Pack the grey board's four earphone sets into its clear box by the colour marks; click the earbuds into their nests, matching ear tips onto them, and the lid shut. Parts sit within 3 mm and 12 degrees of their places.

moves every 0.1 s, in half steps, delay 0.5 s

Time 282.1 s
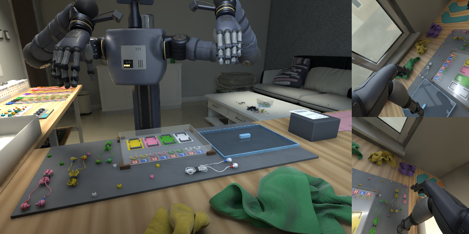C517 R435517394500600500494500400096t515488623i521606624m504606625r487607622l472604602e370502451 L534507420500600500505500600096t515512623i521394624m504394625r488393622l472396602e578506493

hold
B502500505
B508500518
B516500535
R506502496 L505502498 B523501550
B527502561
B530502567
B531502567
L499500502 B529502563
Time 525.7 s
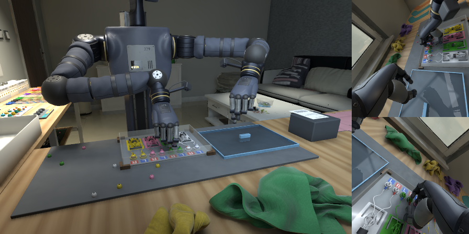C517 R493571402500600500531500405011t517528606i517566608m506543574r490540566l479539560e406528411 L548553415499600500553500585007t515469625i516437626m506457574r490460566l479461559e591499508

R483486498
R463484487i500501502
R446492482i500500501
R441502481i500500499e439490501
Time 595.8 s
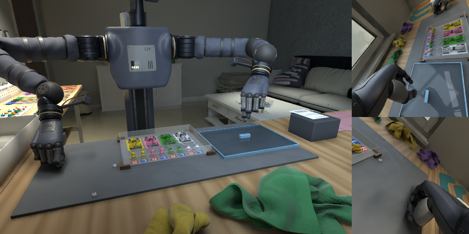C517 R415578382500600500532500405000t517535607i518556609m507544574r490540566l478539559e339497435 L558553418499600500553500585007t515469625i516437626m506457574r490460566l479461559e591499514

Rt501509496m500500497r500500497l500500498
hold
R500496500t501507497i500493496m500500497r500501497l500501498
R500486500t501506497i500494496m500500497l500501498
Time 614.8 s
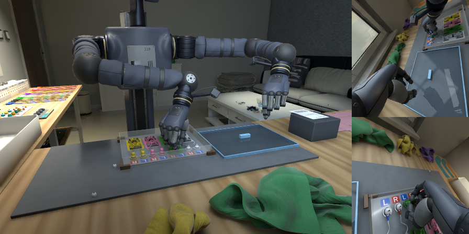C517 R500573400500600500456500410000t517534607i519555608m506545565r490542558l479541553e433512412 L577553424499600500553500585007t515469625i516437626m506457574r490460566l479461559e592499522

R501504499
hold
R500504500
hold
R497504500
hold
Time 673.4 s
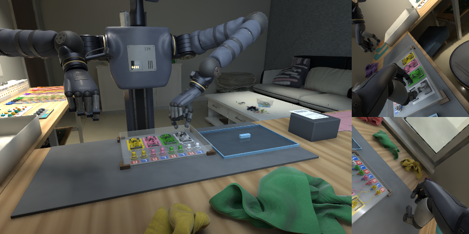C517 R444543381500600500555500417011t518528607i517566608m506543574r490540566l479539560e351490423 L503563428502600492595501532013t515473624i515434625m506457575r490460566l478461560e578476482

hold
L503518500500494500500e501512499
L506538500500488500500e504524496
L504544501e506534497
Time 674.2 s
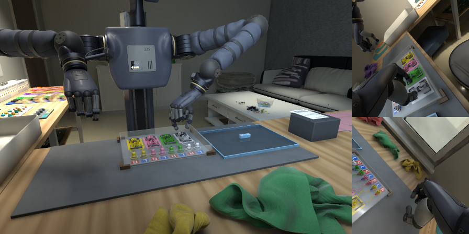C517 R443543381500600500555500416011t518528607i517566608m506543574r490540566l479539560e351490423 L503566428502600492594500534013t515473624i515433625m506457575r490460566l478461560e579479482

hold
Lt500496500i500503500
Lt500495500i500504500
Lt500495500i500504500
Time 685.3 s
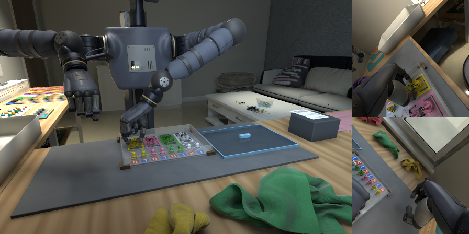C517 R443543381500600500555500416011t518528607i517566608m506543574r490540566l479539560e351490423 L462572414502600492595500530014t515474624i515432625m506456571r490459564l479461558e549485451

L500476500
L500454500e506470508
L500446500
L501450501
L500470500
L500490500
hold
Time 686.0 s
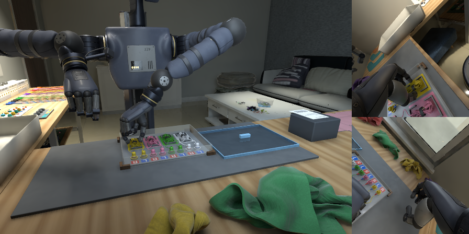C517 R443543381500600500555500416011t518528607i517566608m506543574r490540566l479539560e351490423 L462570414502600492595500530015t515474624i515432626m506456574r490460566l479461559e549484451

hold
Lt500501500i500499500m500500501
Lt500509502i500489502m499499511
Lt500522502i501477502m498487534
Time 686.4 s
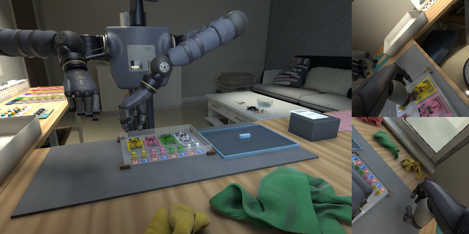C517 R443543381500600500555500416011t518528607i517566608m506543574r490540566l479539560e351490423 L462560414502600492595500530015t515474624i515432626m506456574r490460566l479461559e550479453

Lt500532500i504470499m498461547
Lt500529497i508474497m500441537
Lm502455517
Lm502474502
Lm501490499
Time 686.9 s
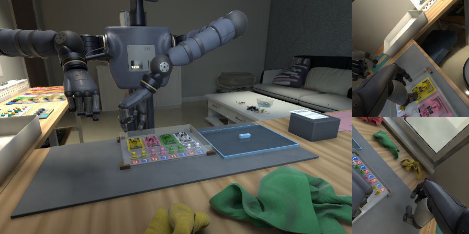C517 R443543381500600500555500416011t518528607i517566608m506543574r490540566l479539560e351490423 L462560414502600492595500530023t515479625i515425627m506457581r490460566l479461559e550479453

Lm500494500
hold
hold
hold
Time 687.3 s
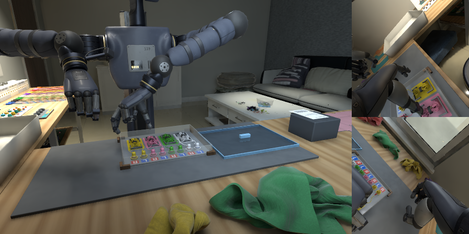C517 R443543381500600500555500416011t518528607i517566608m506543574r490540566l479539560e351490423 L462560414502600492595500530096t515511623i523395625m506401626r490460566l479461559e550479453

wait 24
R496498502 L504498501500498500500t500498501i501502501m500501500
R471494508 L526498502500488500500t500487501i500512501m500510500
R438488514 L555500505501474501500t500484501i500514501m500512500
R403482522 L590500509501458501500t501487501i500511500m500511500
R385480527 L615498511501446501500i500510500m500512500e575482566
R399482527 L628498512503440503500i500511500m500512500e587504580
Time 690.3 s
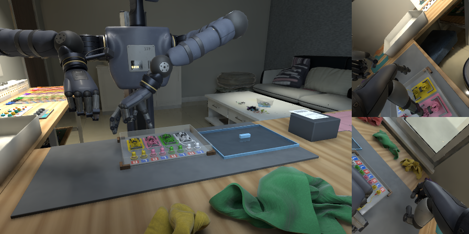C517 R443543381500600500555500416011t518528607i517566608m506543574r490540566l479539560e351490423 L462560414502600492595500530096t515512623i523395624m506393625r490460566l479461559e550479453

R429486518 L632500510503438503500t500499498i500511500m500512500e590522588
R465494509 L633502509503438503500t499494499i500510500m500512500e577524590
L633502509503438503500t499491500i500512500m500512500
L632500510504438501500t500490500i500507500m500512500
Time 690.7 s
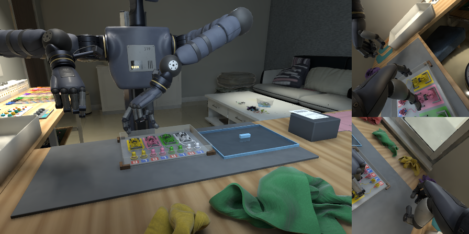C517 R431541384500600500555500416011t518528607i517566608m506543574r490540566l479539560e341491432 L474560415503600493588501547076t515498626i523408626m506405625r490460566l479461559e558475459

L632500510504438501500t500489500i500506500m500505500
L632500510503438503500t500490500m500504500e537516586
L632500510501440501500t500500499e532524584
L632500510501440501500t501491498i500507498m500507498r500500499l500499499e524532577
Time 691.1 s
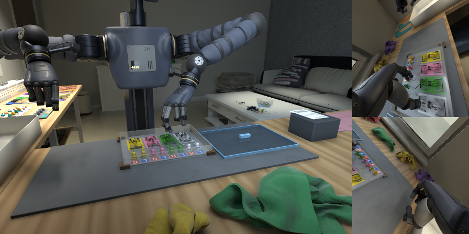C517 R415538388500600499555499417011t518528607i517566608m506543574r490540566l479539560e330494447 L501560417503600496559502581058t515493625i523421626m506419626r490460566l479461559e576478478

L626500510501442501500t500496500i500501500m500501500r500500501l500499500
L598500509501454501500t500492499i500503499m500503499r500500499
L565500506501470501500t501485497i499506499m500506498r500500498l500500498
L531500502501484499500t500500501i500498500m500498500r499500500l500501501
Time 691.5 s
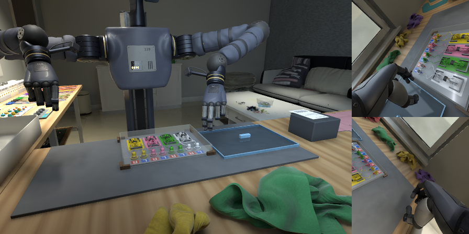C517 R415538388500600500555500417011t518528607i517566608m506543574r490540566l479539560e330494447 L530560419501600499517501599036t515481625i523430626m506430626r490460566l479461559e587483498

L511500500t500504501r500500501
Lt499508502
hold
hold
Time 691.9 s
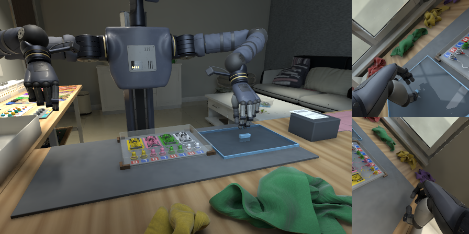C517 R415538388500600500555500417011t518528607i517566608m506543574r490540566l479539560e330494447 L555560422499600500477500597026t515475624i523434625m506433625r490460566l479460559e591488512

hold
hold
L497524506
L496548507
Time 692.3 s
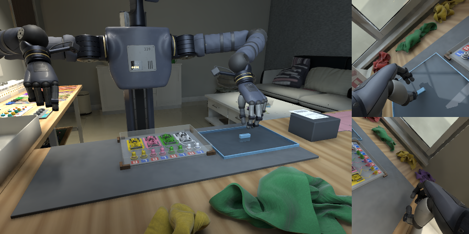C517 R415538388500600500555500416011t518528607i517566608m506543574r490540566l479539560e331494447 L559560422500600500470500595027t515474624i523432625m506432625r490460566l478461560e591489513

L497552506
L499542501
L499524501
hold
hold
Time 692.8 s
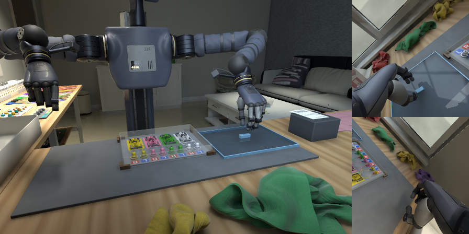C517 R415538388500600500555500417011t518528607i517566608m506543574r490540566l479539560e331494447 L559563423500600500470500595029t515475625i523432625m506432625r490460566l478461560e591490513

hold
hold
Lt500494500i500504500m500504500
hold
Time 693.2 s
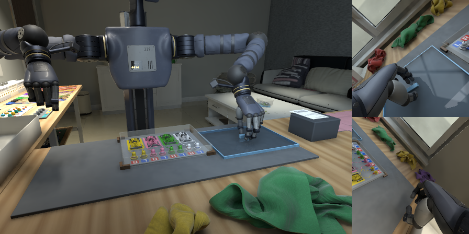C517 R415538388500600500555500417011t518528607i517566608m506543574r490540566l479539560e331494447 L559571423500600500470500595029t515475625i523432625m506432625r490460566l478461560e591493511

Lt500494500i500504500m500504500
Lt500495500i500504500m500504500
Lt500495500i500504500m500504500
Lt500500499i500504500m500504500
Lt500501499i500504500m500504500
Li500504500m500504500
Lt500501500i500505500m500504500
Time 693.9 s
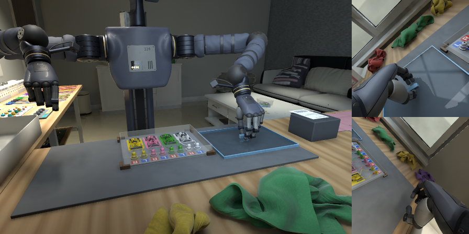C517 R415538388500600500555500416011t518528607i517566608m506543574r490540566l479539560e331494447 L559571423500600500470500595019t515470625i523436625m506435625r490460566l478461560e591493511

Lt500501500i500505500m500504500
Li500501500m501500500
Lt501493498i499503498m500502498r500500499l501499499
Lt501485496i499506497m500505497r500500497l501500497
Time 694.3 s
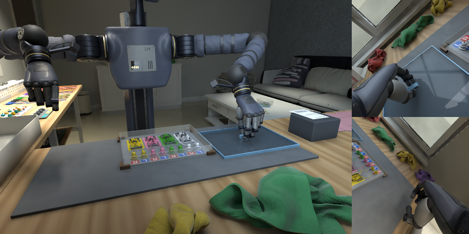C517 R415538388500600500555500416011t518528607i517566608m506543574r490540566l479539560e331494447 L559571423500600500470500595013t515468624i523440625m506440625r490460566l478461560e591493511

Lt502481494i498508496m499508496l501500497
Li498508497r500500497l501500497
Li498509497m499508497r500500497l501500497
Lr500500497
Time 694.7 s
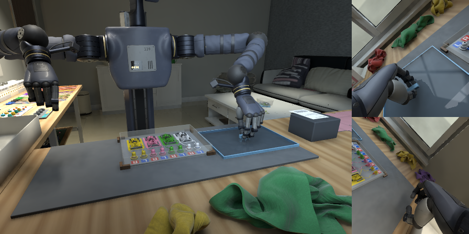C517 R415538388500600500555500416011t518528607i517566608m506543574r490540566l479539560e331494447 L559571423500600500470500595011t515470624i524444626m507443625r490460566l478461560e591493511

Lr500500497l500500498
Lt502483494r500500497l500500498
hold
L500496500m500508496r500499498l500499498
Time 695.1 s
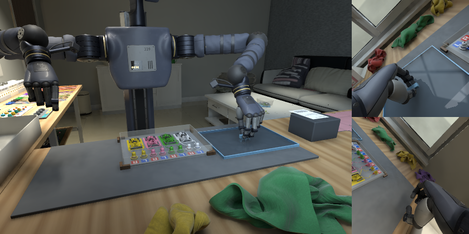C517 R415538388500600500555500416011t518528607i517566608m506543574r490540566l479539560e331494447 L559571423500600500470500595007t515466623i523444625m506444624r490460562l479461556e591493511

L500494500e500490500
L500490500
L500480500t501483494r499499499l500499499
L500464500
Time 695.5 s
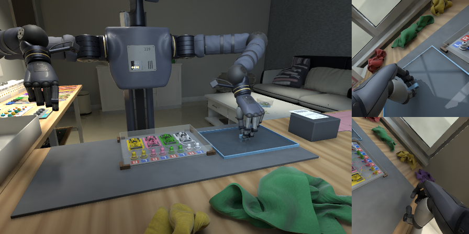C517 R415538388500600500555500416011t518528607i517566608m506543574r490540566l479539560e331494447 L559571423500600500470500595007t515467624i523445625m506445625r491460559l479461554e591493511

L500452500
L497446500r500498499l500499499
L479454497
L447472489
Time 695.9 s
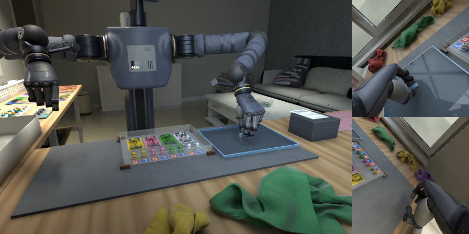C517 R415538388500600500555500416011t518528607i517566608m506543574r490540566l479539560e331494447 L559569423500600500470500595007t515467624i523445625m507445625r491459557l479460552e591492511

L419488485503502500500e486478433
R499500499 L406496481e477476413
L400498481504500498500
L397500482
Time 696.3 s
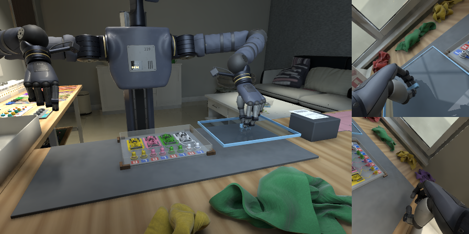C517 R415538388500600500555500417011t518528607i517566608m506543574r490540566l479539560e331494447 L558559423500600500470500595007t515467624i523445625m507445625r490458556l478459551e591489514

L397500482
L399498480501500499500e448490403
L399498480e437486404
L397498482503500500500e431490409
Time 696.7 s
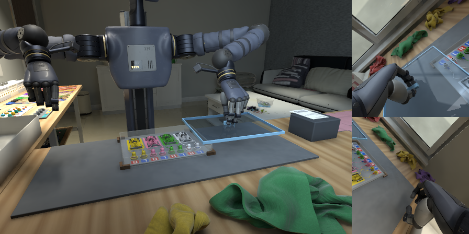C517 R415538388500600500555500416011t518528607i517566608m506543574r490540566l479539560e331493447 L541557420500600501471499596007t515467624i523445625m507445625r490457556l478458551e588485502

L397498482503500500500e426496415
L397498482e419498420
L403498481501500499500
L412500484503500500500
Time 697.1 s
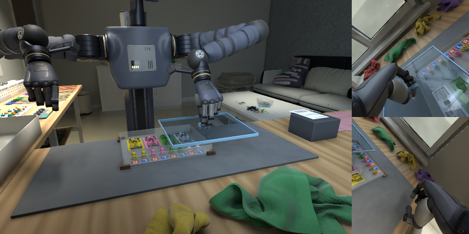C517 R415538388500600500555500416011t518528607i517566608m506543574r490540566l479539560e331493447 L519557416501600503470497595007t515467624i523445625m507445625r490457556l478458551e579483481

L434506489
L466516496
L489516498
L499508499
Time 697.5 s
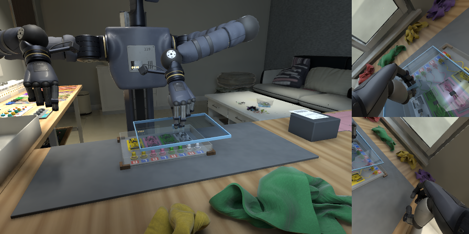C517 R415538388500600500555500416011t518528607i517566608m506543574r490540566l479539560e331494447 L497557412502600505470496595007t515467624i523445625m507445625r490457556l478458551e563482462

hold
hold
hold
hold
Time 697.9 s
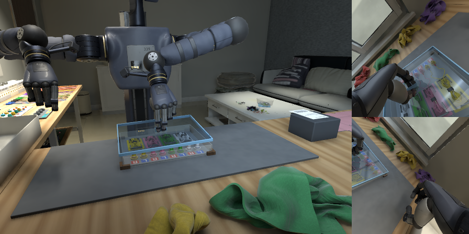C517 R415538388500600500555500417011t518528607i517566608m506543574r490540566l479539560e331494447 L485559409502600506470495595007t515467624i523445625m507445625r490457556l478458551e551484453

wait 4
L501506501498498496500
L503510500494496495500
L501514499496498496500e491498495
L500514500e493498496
L502508504e499504499
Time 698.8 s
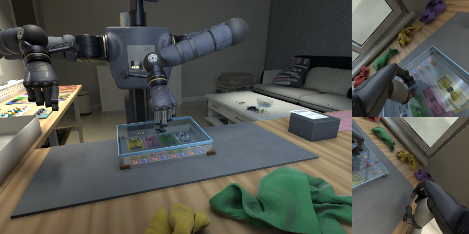C517 R415538388500600500555500416011t518528607i517566608m506543574r490540566l479539560e330494447 L485559409502600506470495595007t515467624i523445625m507445625r490457556l478458551e551485452

L505502507
L506500508
L505500507497500500500t502483494i499508497m499509495
L503502506496500502500
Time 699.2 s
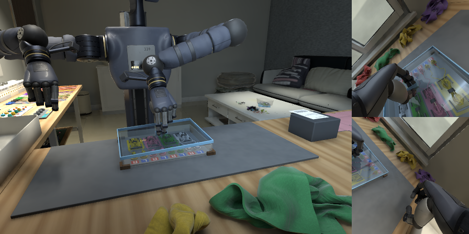C517 R415538388500600500555500416011t518528607i517566608m506543574r490540566l479539560e330494447 L486561409504600503468498595007t515467624i523445625m507445625r490457556l478458551e550485452

L500504506494500503500
L500502503494500503500
L500502500494500503500
hold
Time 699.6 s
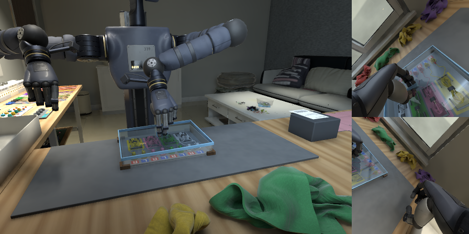C517 R415538388500600500555500417011t518528607i517566608m506543574r490540566l479539560e330494447 L486563410504600503469498595007t515466624i523445625m507445625r490457556l478458551e550486452

hold
L499500499
hold
hold
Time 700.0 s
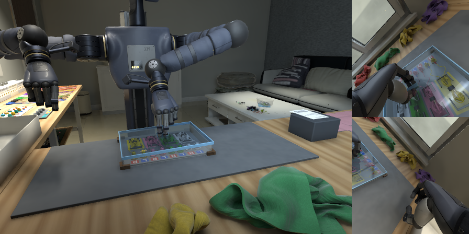C517 R415538388500600500555500417011t518528607i517566608m506543574r490540566l479539560e330494447 L486563411503600499469501595007t515467624i524445625m507445624r490457556l478458551e551487452

hold
hold
L500502500
L500506500
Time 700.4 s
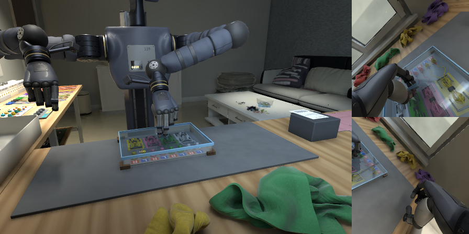C517 R415538388500600500555500416011t518528607i517566608m506543574r490540566l479539560e330494447 L486564410502600498469502595007t515467624i524445625m507445624r490457556l478458551e552487452

L500510500
L500512500
L500514500
L500518500
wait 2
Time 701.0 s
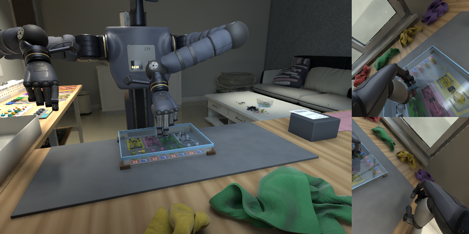C517 R415538388500600500555500417011t518528607i517566608m506543574r490540566l479539560e330494447 L486564410502600498469503595007t515467624i524445625m507445624r490457556l478458551e551488452

Lt502482494m499507497
hold
hold
L500500497500500500500
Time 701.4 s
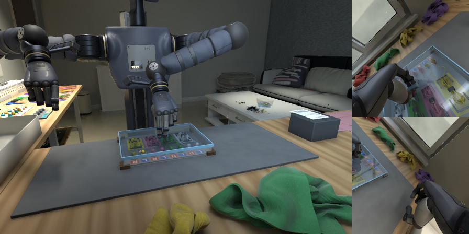C517 R415538388500600500555500417011t518528607i517566608m506543574r490540566l479539560e330494447 L486565410502600497469503595006t515467623i524445625m507445624r490457556l478458551e551488452

hold
hold
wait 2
L500500500
hold
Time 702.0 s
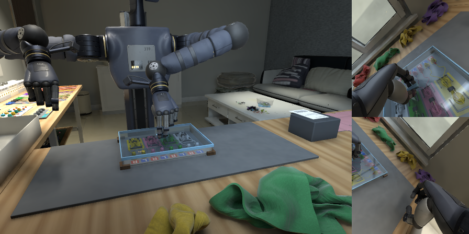C517 R415538388500600500555500416011t518528607i517566608m506543574r490540566l479539560e330494447 L486564410502600498469503595007t515467623i524445625m507445624r490457556l478458551e552488452

hold
hold
L500500500
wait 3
Lt502484495i498507497
Lt501493498i499503499m499503499
Lt500501500i500499500m500499500
Lt500502500i500498500m500498500
Lt500503500i500497500m501497500
Lt500503500i500496500m500496500
Lt500508500i500490500m500490500r500501502l500501501
Lt500505500i500491500r500502506l501502505
Lt500502500i500493500m500493500r500501505l500502504
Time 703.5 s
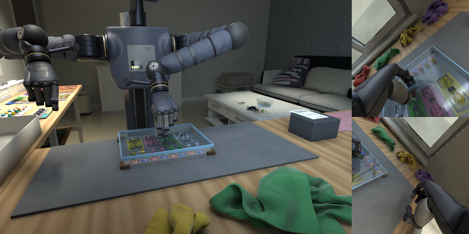C517 R415538388500600500555500416011t518528607i517566608m506543574r490540566l479539560e330494447 L486564410502600497469503595009t515468624i524444625m506444625r490457556l478458551e552488452

Lr500501503l500500504
Lt500499501m500499501r500500502l500501504
Lr500500502l501501504
Lr500500502
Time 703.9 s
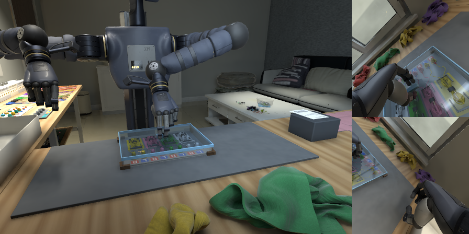C517 R415538388500600500555500416011t518528607i517566608m506543574r490540566l479539560e330494447 L486564410502600498469503595022t515474624i524437625m507436625r490458557l478459551e552488452

Lr500500502
Lr500500502l500500501
Rt500498500i500502500 Lt500501500i500499501m499499500r500500502
Rt499490501i499510500 L500490500t501511499i500490500m499490499
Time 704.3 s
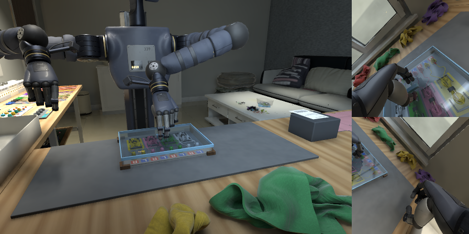C517 R415538388500600500555500416011t518528607i517566608m506543574r490540566l479539560e330494447 L486564410502600498469503595028t515475624i524432625m507432625r490459562l478461557e552488452

Rt497486506i498515506 L501476501t501519499i500485500m500485500r500501501
Rt497486507i498514507 L503460503t500514500
Rt498491505 L507446504t500506500
L539450511501502501500e541464535
Rt500498500 L579464524501506501500t500499500e576470565
L609472535501508501500e599478594
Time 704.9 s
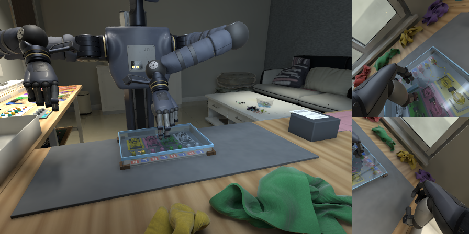C517 R415538388500600500555500416020t517523607i517572608m506543574r490540566l479539560e330494447 L486563410502600497469503595038t515480624i524427626m506426625r490459565l478461560e552488452

L623474540501508501500e607490617
L625472542501508501500e602498635
L625472542501510501500e585502647
L626472540503510500500e571506656
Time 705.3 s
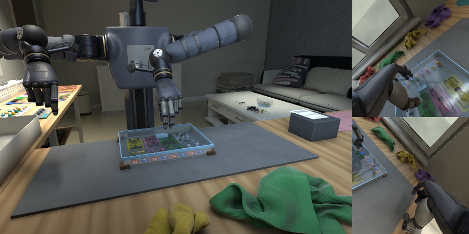C517 R415538388500600500555500416037t515511614i515583615m506543574r490540566l479539560e330494447 L492553412501600498470502595058t515490624i524417625m507417626r490460566l479461560e556482456

L626472540503508500500
L623472540501508501500
L620474538501508501500
L600478533500508500500
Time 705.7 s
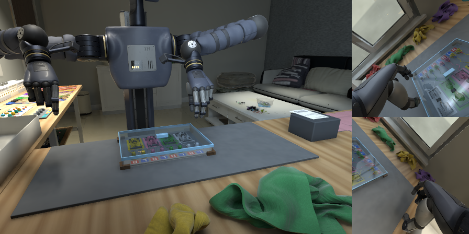C517 R415538388500600500555500417038t515511613i515583615m506543574r490540566l479539560e330494447 L518547420500600498476502597057t515489624i524417625m507417626r490460566l479461560e578479480

L573482524501506499500
L540490513
L514496502
L503500500500500500500
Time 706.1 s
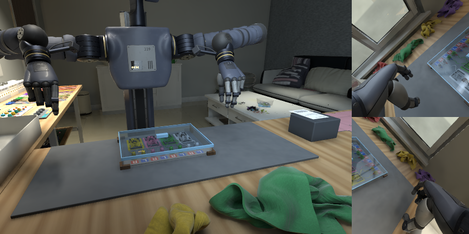C517 R415538388500600500555500417038t515511613i515583615m506543574r490540566l479539560e330494447 L545541429499600499482500598057t515489624i524417625m507417626r490460566l479461560e590483513

hold
hold
hold
hold
